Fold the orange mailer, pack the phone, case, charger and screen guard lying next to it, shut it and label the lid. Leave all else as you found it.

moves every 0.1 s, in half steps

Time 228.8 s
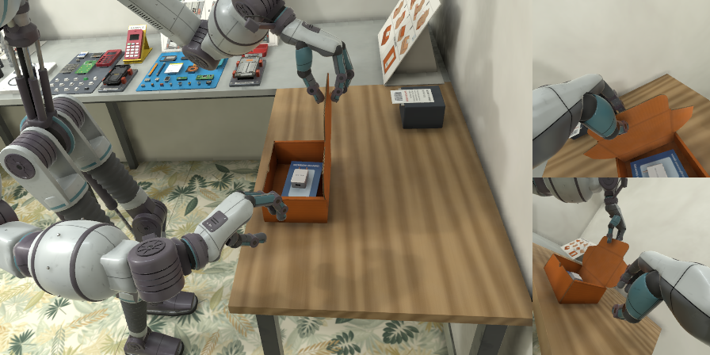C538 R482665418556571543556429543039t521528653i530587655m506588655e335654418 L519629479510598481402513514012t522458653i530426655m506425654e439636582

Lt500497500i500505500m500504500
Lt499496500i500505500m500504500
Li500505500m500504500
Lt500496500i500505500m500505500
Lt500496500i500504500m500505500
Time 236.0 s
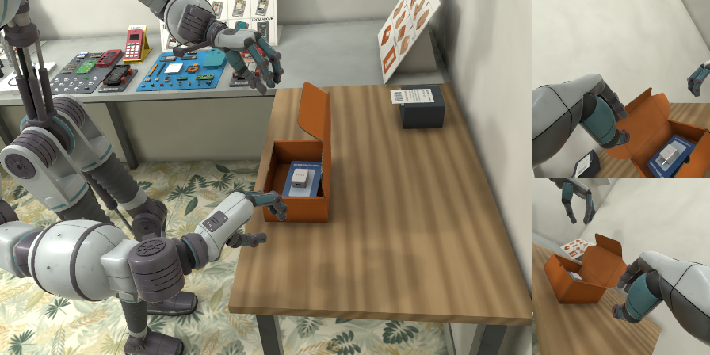C538 R482665418556570543556429543039t521528653i530587655m506588655e335654418 L486630502549578461439562549025t518479652i529434655m506433653e406623642

L483510538509526511500
hold
hold
hold
hold
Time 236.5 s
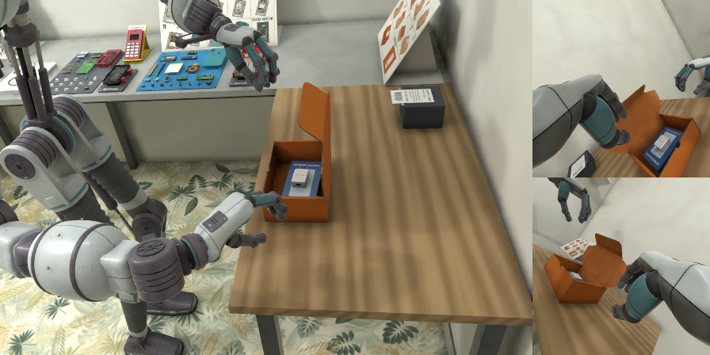C538 R482665418556570543556429543039t521528653i530587655m506588655e335654418 L484630506543581460441559555025t518479652i529434655m506433653e409611651

Rt500499501i500503501m500501500
Rt500490502i500513502m499507500
Rt500476502i500527502m499521502
Rt501469500i500531499m500533500
Rt501470497i500527496m500527500
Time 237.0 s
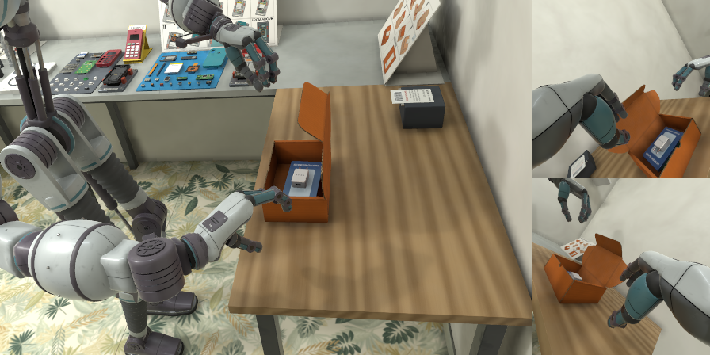C538 R482665418556570543556429543095t522501655i530618656m506614656e335654418 L484630506543581459441559555025t518479652i529434655m506433653e409611651

Rt500480497i500516497m500522498
hold
hold
hold
R505482507495484503500t500505501i500493501m500497499 L510510516513512509500t504487501i501484500m500485501e528456519
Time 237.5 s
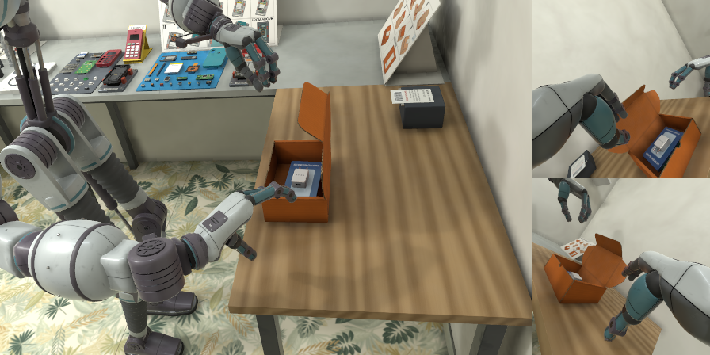C538 R482665418556571544556429543119t521487652i530629654m505630655e335654418 L484631506542581460441558556025t518478652i529433655m506432653e409611651

R508464515490470505500t500509502i500489501m500493500 L518520534528526516500t504491501i501483500m500484501e553416533
R514452517489462506500t500511501i500488501m500490500 L529522546533532520500t503497501i501480500m500483501e562398535
R511460520489462509500t500511500i500490500m500490500 L526528544533534523500t501506500i500485500m500486500e556412524
R513456519491460508500t500511500i500490500m500489500 L524524545530534523500t500510500i500487500m500487500e552428510
R510454519489460506500t500510500i500490500m500489500 L523520544529534522500t500510500i500490500m500489500e548440502
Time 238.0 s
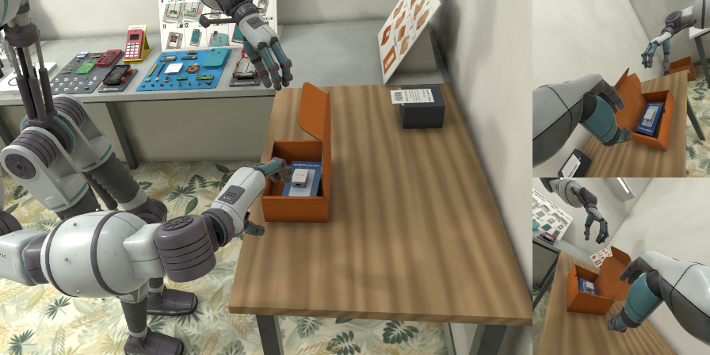C538 R484654423536578552541437566089t521503653i530610655m506615654e348647401 L489637517519595476453530583051t521477653i530406655m506406654e421592657

R510460516489462506500t500511500i500489500m500489500 L523524544523536520500m500493500e540452500
R514460515487464502500t500511500i500490500m500489500 L527520542509542514500e528460501
R518466513489464498500t500509500i500496500m500490500 L530516539495544509500
R521474513490464494500t500503500i500497500m500495500 L528514532482540503500e497504500
R523478510491464489500t500502500i500498500m500496500 L526508525473536498500e482540493
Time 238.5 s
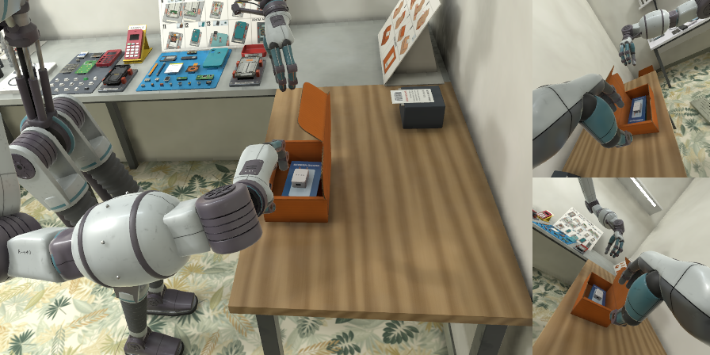C538 R487646427521583552517445582064t521516653i530600655m506601655e367640390 L495642526504596472482528594060t521482654i530402655m506401654e427585658

R526482507490466484500t500505500i500495500 L527510521468536494500e480560483
R529486504489466480500t500499500i500499500m500499500 L531508516467538490500
R533492502488466477500t500502500i500498500m500499500 L536506510470540482500
R534498500490468475500t500499500i500501500 L539508504476540476500
R533502499492470472500i500501500 L541508499484540470500
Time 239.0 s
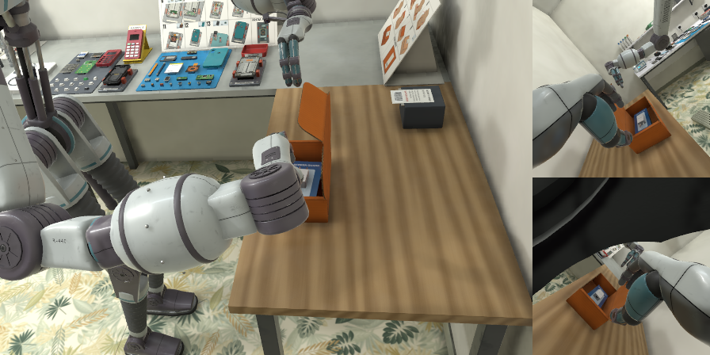C538 R495644428523583551482452586060t521518653i530597655m506598655e384634388 L503643528503586448518550584060t521482654i530402655m506401654e425600650

R532502496492470469500 L542506497492540467500
R532502496492470469500 L542506494497538463500
R534502495492470469500e546472490 L542506494499538462500
R534508500491472471500e540464479 L541508493500536460500
R534512506492476472500e536470486 L542506491500536460500
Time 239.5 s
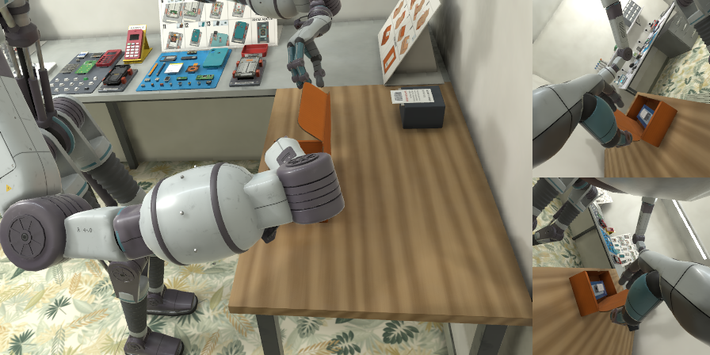C538 R504645427531579552449468580060t521517653i530598655m506598655e396628386 L514645527513581442560540570060t521482654i530402655m506401654e435606638

R527514518496484480500 L537510485500532463500
R519520530 L532516475501528469500
R513522537497500497500 L520522465501516480500e530506462
R513522537497504500500 L511522457502504491500e521506470
R510522538 L501526453503496500500e512512474
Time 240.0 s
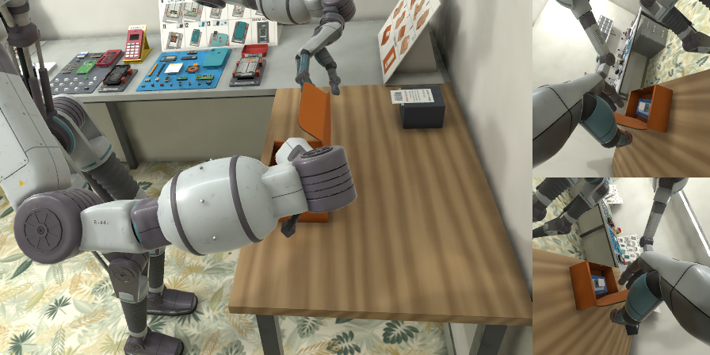C538 R508650435534578552444472578060t521517653i530598655m506598655e400628390 L520649519518578440576528559060t521483654i530402655m506401654e443607628

R508524539502504501500 L501528450e509518471
R510522538 L501528450500496503500e508518472
R510520535500504500500 L501526453499496502500
R507512525 L499518470500496500500
L499506489
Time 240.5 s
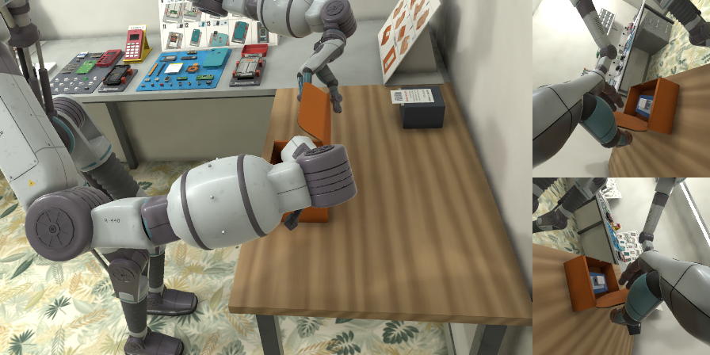C538 R511655443535578551446472579060t521517653i530598655m506598655e401632394 L520655509519578441574528561060t521483654i530402655m506401654e445612621

R499498502500500500500 L498498499
R498500499
hold
R500502500499504502500t500503500i500497500m500497500 L498500499502496501500t500494500i500503500m500503500
R496500505496512505500t500505500i500495500m500495500 L496500499505488504500t500492500i500505500m500505500
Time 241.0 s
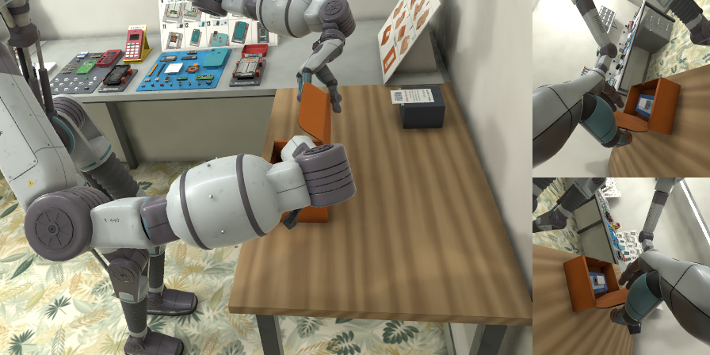C538 R510655443535579550448472581058t521519653i530597655m506597655e401632394 L520655508520579442573528563056t521480654i530403655m506403654e445611622

R492500506495520506500i500495500m500495500 L491500498506480505500i500505500m500505500
R489500506493524508500t500504500i500494500m500495500 L489500498508476507500t500495500i500505500m500505500
R489500506493524508500t500504500i500494500m500495500 L487500497508476507500t500501500i500505500m500505500
R490500505495524509500t500499500i500494500m500495500 L490500496509476505500i500505500m500505500
R492502506496524507500i500494500m500495500 L490502496509476505500i500505500m500505500
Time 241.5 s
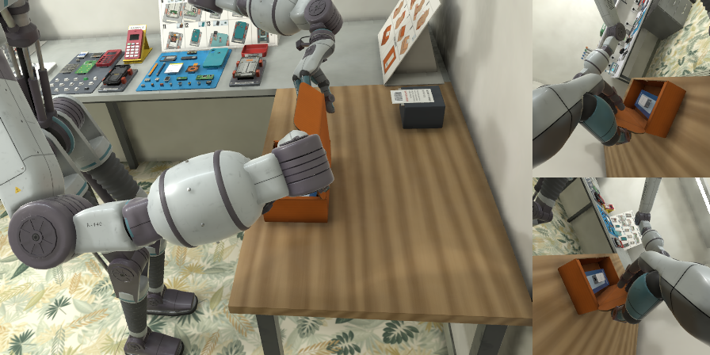C538 R508655444538584538468474591046t521522653i530587655m506589655e394634393 L518655508526584453557526578046t521477654i530412655m506410655e441611627

R492502506493524508500i500494500m500495500 L490500496509476505500i500505500m500505500
R491502508493522505500i500494500m500495500 L488500495506478502500i500505500m500505500e490486523
R489500506493522499500i500494500m500495500 L490500496505478497500i500505500m500505500
R488502508494522495500i500494500m500494500 L489502498505478494500i500505500m500506500
R488502508494522492500i500494500m500494500 L487502497505476491500i500505500
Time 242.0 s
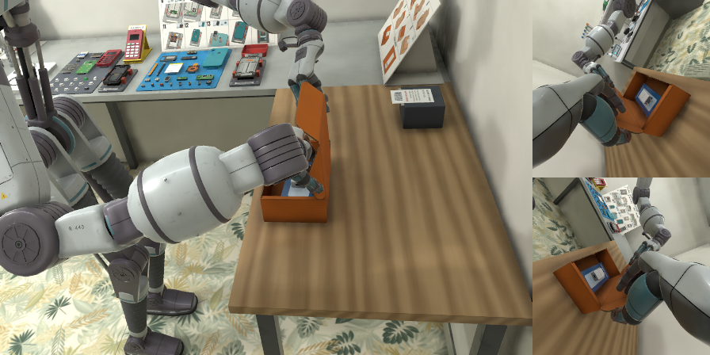C538 R506656446544586525486479597040t520520653i530578655m506582655e385637392 L515656507535586464540521589040t520478654i530419655m506416655e438608633

R489500509492522491500i500494500m500494500 L487500497505476491500i500505500m500506499
R491500508492522491500i500494500m500494500 L487500494504478490500i500505500m500507499
R491500508492524491500i500494500m500493499 L487500494504478490500i500505500
R489502509494524492500i500493500m500493499 L487502494505478491500i500505500m500505500
R489502509492522493500i500493500m500494500 L487502494507478492500i500505500m500505500
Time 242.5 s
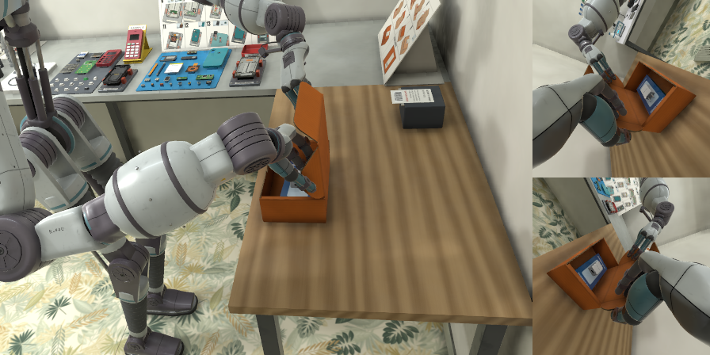C538 R504656447553584510504485599032t520519653i530569655m506574655e375641393 L513656507548584475524514596032t520478654i530427655m506424655e435607638

R491502511493518496500t501506500i500498500m500499500 L490502494507480492500i500506500m500505500
R492502509491518498500t502518498i500493497m500496498 L491502492507482495500i500506500m500506500
R494504510491518498500t503531493i499486492m500492495 L491502492507484495500i500506500m500500499
R494502510491518498500t504538489i499480489m501489494 L491502492508484497500t502483497i500507497m500503498
R494502510491516498500t502527491i499486492m501489494 L489504491508482497500t503470493i499513493m500506496
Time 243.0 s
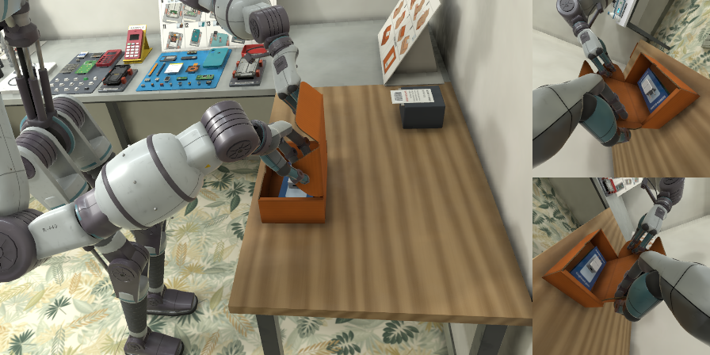C538 R503657449555583496519492598003t522540650i529556650m506569652e369643396 L511657505554583488510508599018t521471653i530438653m506427654e432611636

R492502509491516498500t502523493i500485494m501486494 L491504492508482497500t504461489i499518490m500513494
R491502511493516499500i499484494m500487496 L491502492507482495500t502474492m500515493
R492502509493514499500t503524492i497483493m500487495 L494502495507484495500t502477493i500514494m501518493e493522483
R495504509494510498500t504528491i499482492m500486495 L494500495i499515494e496514489
R495504509t505529490i499482491m501486495 L494502495503496497500t502476492i500517493m501518493
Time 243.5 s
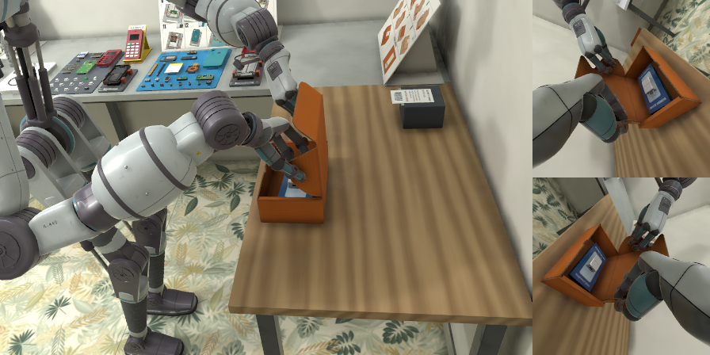C538 R501657451555582485529497596000t520538652i529553651m506564653e367646400 L509657504557582498499503600001t522460651i529444651m507432654e430617631

R493506508498502496500 L491504495501498496500t503474491i500519492m500518493
R495506509 L492504493501498496500t502472490i499520491m500517492
R494506510498500496500 L492504493501498496500
R496504510t505531489m500491495 L494502495501498496500
R495506512498500496500 L492504493501500496500
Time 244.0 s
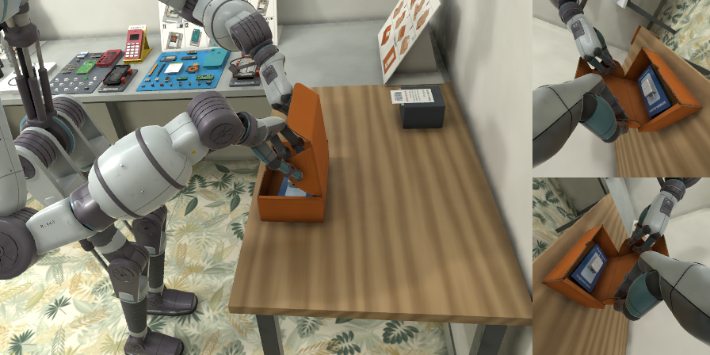C538 R500657453558580484529498596000t521538652i529553652m507561653e364647401 L507658502560580499498503600000t521462652i529446652m503439653e428620630

R496504510 L494502492t503469489i499519490m504510494
Ri499482490m499493497
Lt502469489m503507497
Lm500505498
Ri499481490m501495497
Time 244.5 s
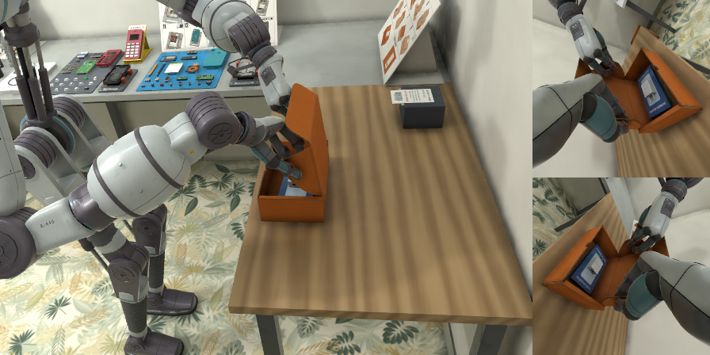C538 R499658454559579484529498596000t521538652i529553652m505559653e363648402 L506658501561579499498503600000t522462652i529446652m506441652e428621630

R499502502
R495504509500500497500 L493502496500500497500
R488504516e484510518 L487502494
R488502516500502497500e486510517 L487502494t501468488i499519489m501504498
Ri499480489m500498498e495504509
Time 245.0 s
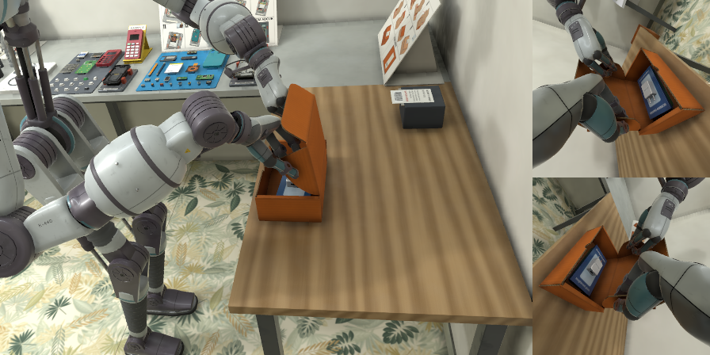C538 R498658456560578483530497595000t522537652i529553652m507558652e361649404 L504658501562578499498503600000t522462652i529446652m506442651e426622629

Li499521488
R500502503 L500500497
Rm500499500
Lt500469489i499522487m500502499
R495506506500498497500 L493504499500502494500
R482512508498498487500 L483510501497502485500
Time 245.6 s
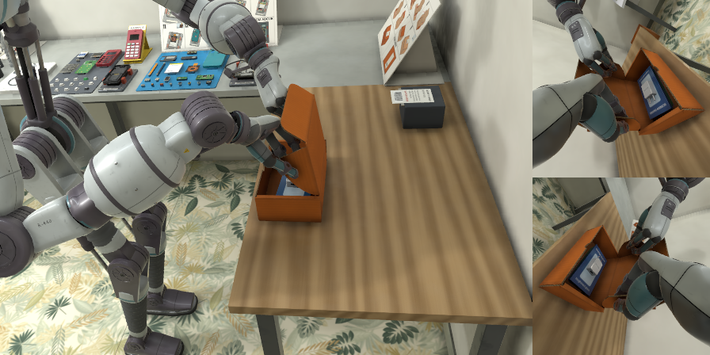C538 R498658456561578483530497595000t522537652i529553652m506558652e360649404 L504658501563578499498503600000t522461652i529445652m506442652e426622630

R472520510497500479500 L472518502497502476500
R471522509497500473500 L472520502497502473500
R475522507495498472500i499479488m500501500 L477520502495502472500
R479524506495496472500e430500508 L480522501495502472500i498524486m500502499
R482526506495496472500e434496503 L483524501498504472500
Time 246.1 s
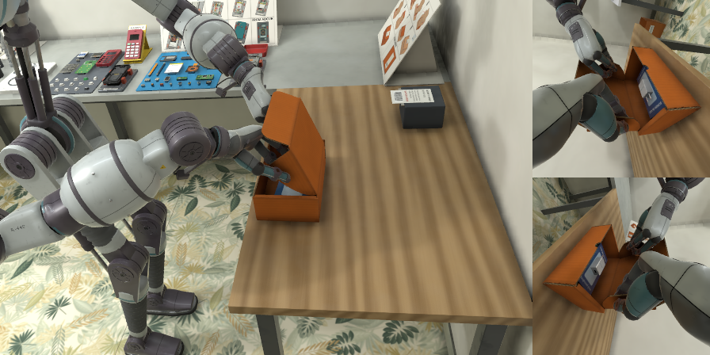C538 R492662457576563481529494596000t522538652i529554652m506558652e343650406 L499662502578562495501507600000t522461652i529445652m506442652e410630632

R483528504492496472500m500494497 L485524503501506472500
R485528503492494472500 L486524504501506472500
R484530500491492474500 L486528504501506472500t500470489i498524486m500501500
R486532498491492474500m501497498 L489528504501506472500
R487532497491494474500 L490528505501506472500
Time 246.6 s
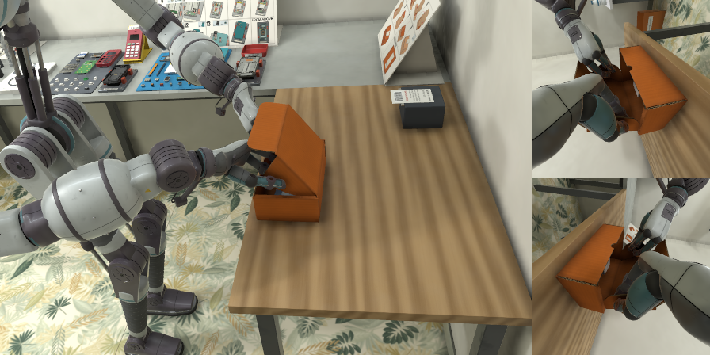C538 R489667457589542481523495597000t522538652i529554652m506557651e331646401 L496667503591542491507506600000t522461652i529445652m506441652e394637631

R491528498493494478500 L493524505501506477500
R496518499 L496514502501502487500
L500504500t499470489i498525485
Ri499478487
hold
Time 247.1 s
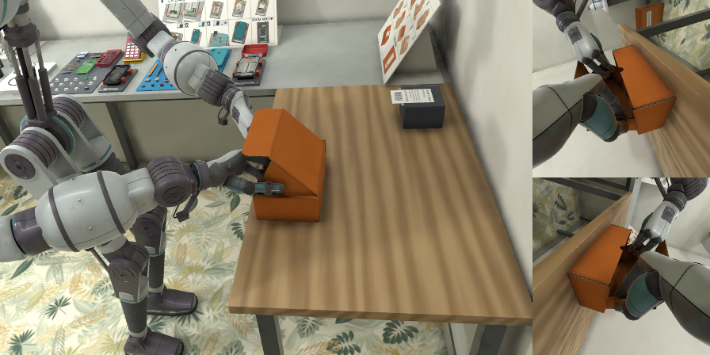C538 R488669457593532482520496598000t522538652i529554652m507557651e330642396 L495670503594532489509505599000t521461652i529445652m506441652e385641629

hold
Lt499476492i498521488m500501499
Lt499491498i499508496m500501500
Lt500501500i500499500m500499500
hold
Lm500499500
Lt500500499i500499500m500498500
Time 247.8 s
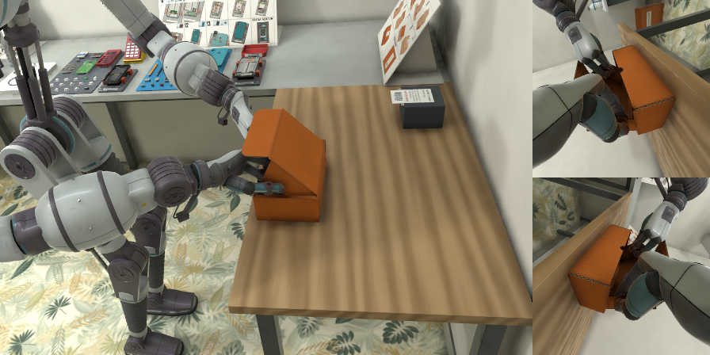C538 R488669457593532482520496598000t522538652i529554652m507557651e330642396 L495670503594532489509505599002t521464653i530444652m506440652e385641629

Ri499477487m500497499 Lt500501499i500497500m500497500
Lt500504500i500489501m500491501
Lt500507501i500483502m500485502
Lt500505501i500483502m500486502
Lt500501500i500489501m500491501
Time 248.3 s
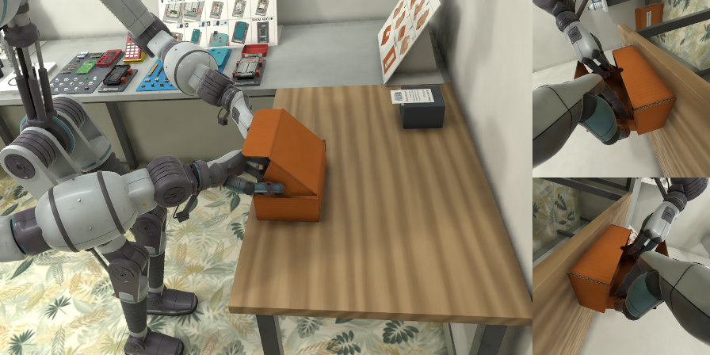C538 R488669457593532482520496598000t522538652i529554652m507557651e330642396 L495670503594532489509505599023t521470653i529428654m506426654e385641629

Lt500497500i500494500
Lt500496500i500497500
Lt500496500m500499500
Rt504530489i499476486 Lt500497500
Lt500497500
L497500500t500497500
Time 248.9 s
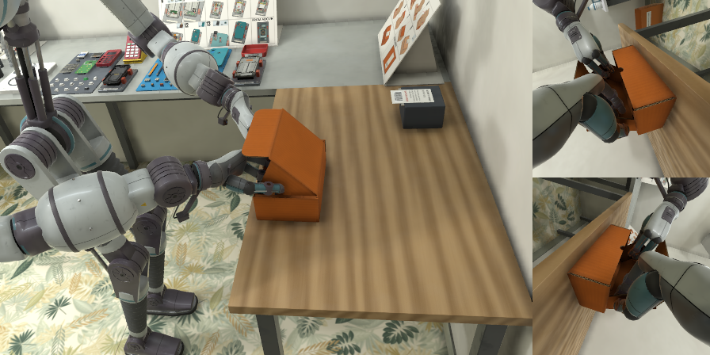C538 R488669457593532482520496598000t522538652i529554652m507557651e330642396 L495670503594532489509505599023t521465653i530422654m506421654e385641629

L479492503
L455484506
L439480506
L438480510t500497500
L454484532
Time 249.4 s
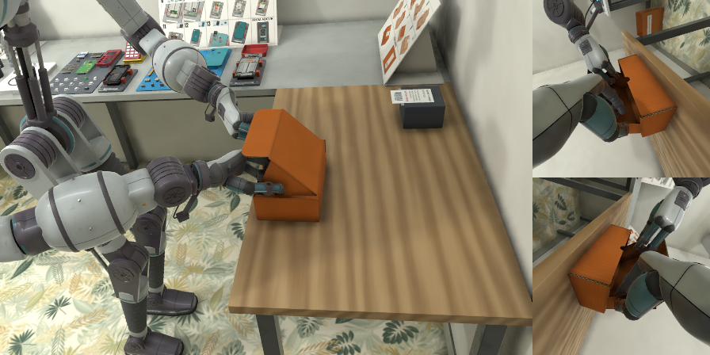C538 R488669457593532482520496598000t522538652i529554652m507557651e330642396 L484666505594532489510505599022t521464653i530422654m506421654e378639632

L473490559
L495494585
L507498596t500501500
L511500570t500501500
L506502529
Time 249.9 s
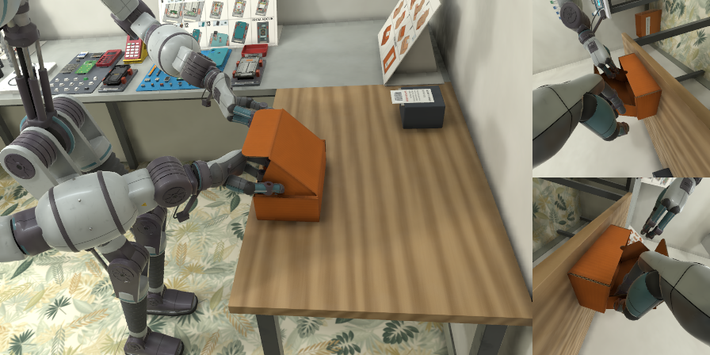C538 R488669457593532482520496598000t522538652i529554652m507557651e330642395 L482664523594532489510505599020t521462653i530422654m506421654e370629646

R501504498
L501500498
Ri498475485m500498498
Lt498517500m500496500
Lt495531500
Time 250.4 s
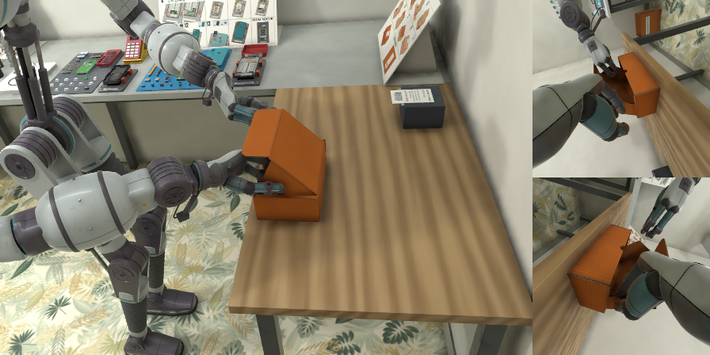C538 R488669457593532482520496598000t522538652i529554652m506557651e330642396 L482664524594532489510505599024t521466653i530422654m506421654e369629646

Lt495529501m500497500
Lt496519501
Lt498512500
Lt498513498
Lt498515497
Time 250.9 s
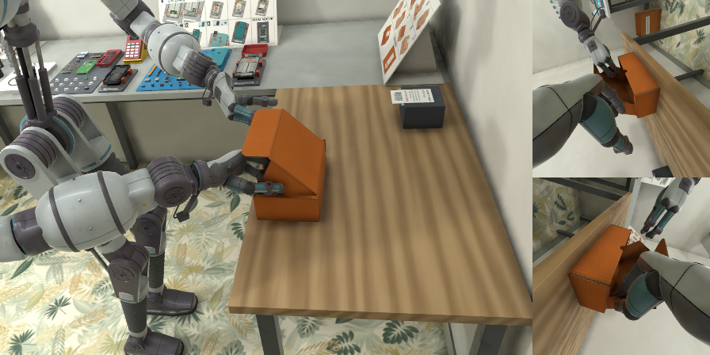C538 R488669457593532482520495598000t522538652i530554652m506557651e330642396 L482664524594532489509505599060t515500654i530422654m506418654e369629646

Lt498512497
hold
R501504498500500500500
hold
hold
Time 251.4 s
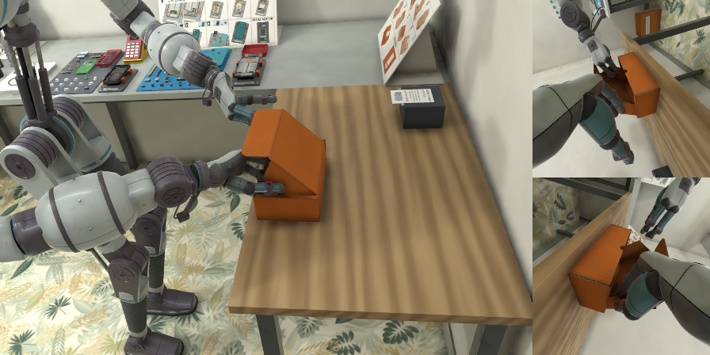C538 R488669457593531482520495598000t522538652i530554652m506557651e330642396 L482664524594532489509505599072t513512651i530422654m506418654e369629646

L504478501490496521500
L507456504477492541500
Rt504529490i498474484m500498500 L510442506473488553500
L509446508473488556500
L508444507473488556500
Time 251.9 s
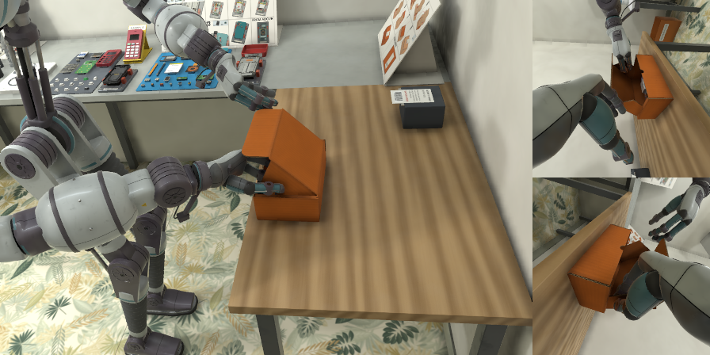C538 R488669457593531482520495598000t522538652i529554652m506557651e330642396 L483656525580559489497523597072t513512651i529422654m506418654e384618654

L509444508471490554500
L511446509471490554500
L513446509471488554500
L513448506471488554500
L513450503471486554500
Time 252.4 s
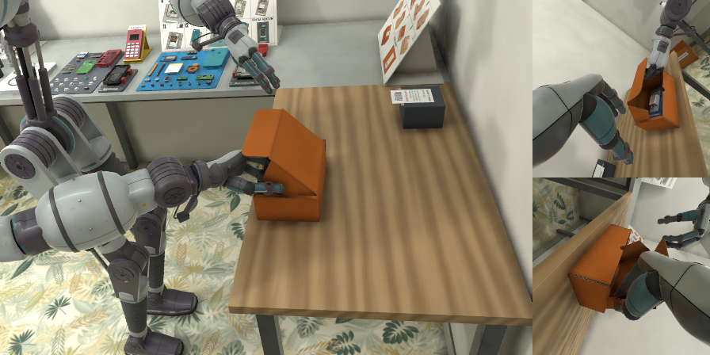C538 R488669457593531482520495598000t522537652i529554652m506557652e330642396 L484643526547585477472539588072t513512651i529422654m506418654e399603662

L514452493475480553500
L512454474484472549500
L507464446496464539500e552570434
L506474423506458529500e566600396
L507480413514454523500
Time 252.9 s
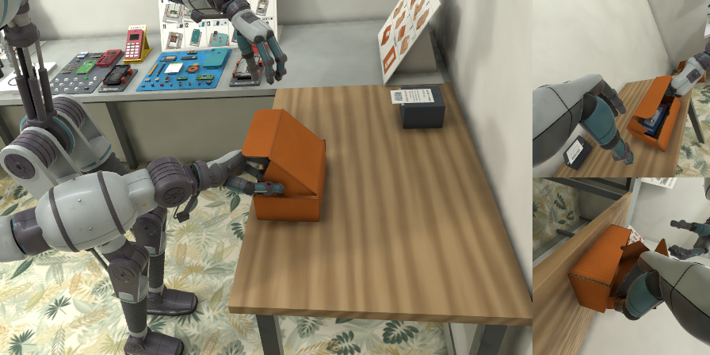C538 R488669457593531482520495598000t521537652i529554652m506557652e330642396 L485634517518595476437530571072t513512651i529422654m506418654e410611651

L506480410518454519500
L505488409520454517500
L502498403516452512500
L498510398513450506500
L491532397505452494500
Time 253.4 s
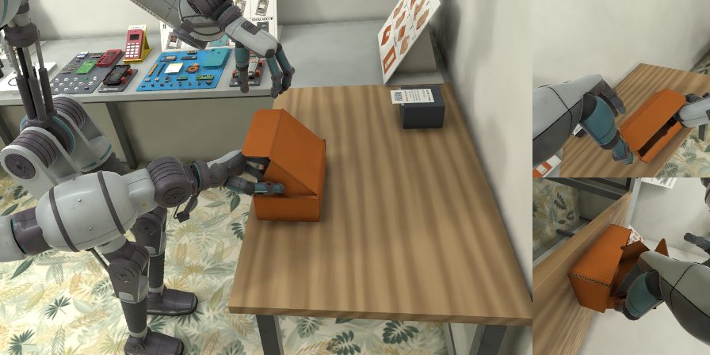C538 R488669457593531482520495598000t522537652i529553652m506557652e330642396 L486633495510599493410512542072t513512651i529422654m506418654e429634609

L486546406499458486500e491556376
L484554436499472486500
L492548467501486490500
L499546489
L500538497500498497500
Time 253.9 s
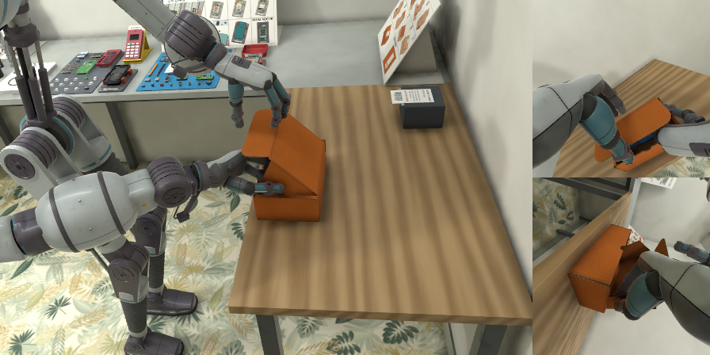C538 R488669457593531482520495598000t522537652i529554652m506557652e330642396 L484644481519598496404519522072t513512651i529421654m506418654e425643592

L500524500
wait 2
Rt504528491i498475485
Rt502514497i499488494m500499500
Rt500500499i500501500m500501500
Rt500499500
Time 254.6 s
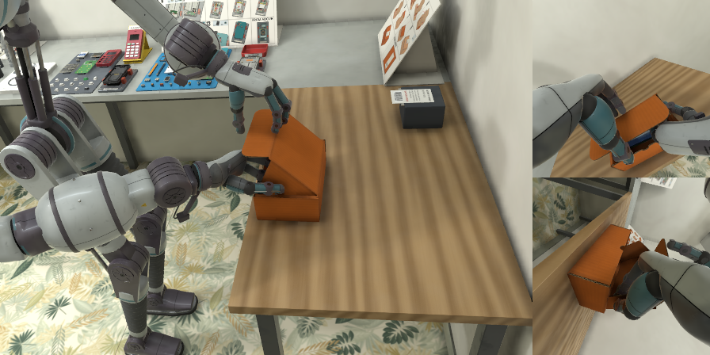C538 R488669457593531482520495598000t521537653i530555652m506558652e330642396 L484647481519598496404520521072t513512651i529421654m506418654e423644592

Rm500501500
Rt501500500i499500500m500501500
Rt501499500i500501500m500502500
Rt501496499i500506500m500506500
R500500500t500493500i501518501m500515502
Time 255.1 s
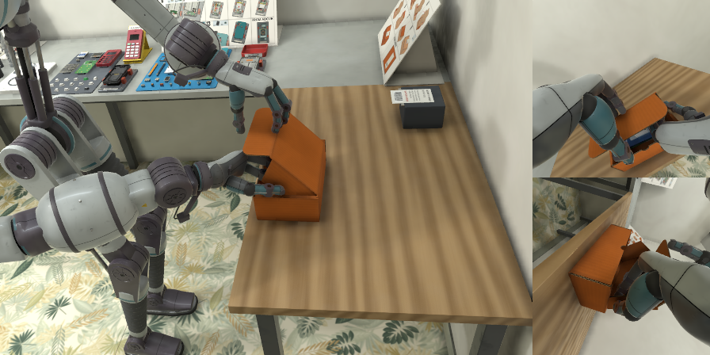C538 R488670457593532482520495598005t522534652i529557652m506561652e330642396 L484647481519598496404520521072t513512651i529421654m506417654e423644592

Rt500492500i501521502m500516501 Li501499501
Rt500496501i500519502m500515502 Lm500501500
Rt500500501i500510501m500509501
Rt500503501 Li501498501
hold
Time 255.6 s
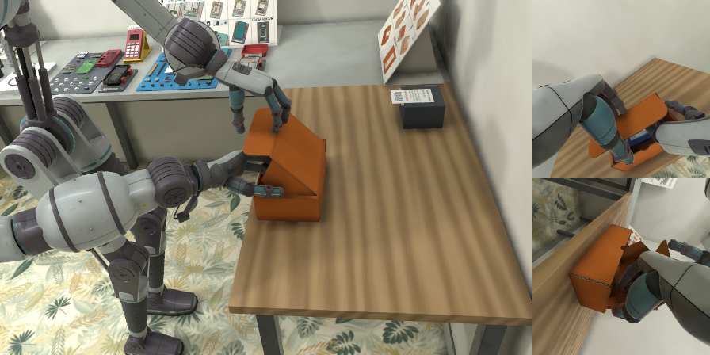C538 R488670457593532482520495598032t522529653i530581654m506581654e330642396 L484647481519598496404520521072t513512651i530422655m506418655e423644592

Rt500503500 Li500497501
Rt500503500 Li499496500
Rt500503500
Rt500503500 Li499496499
Li499497500m500499500
Li500498500
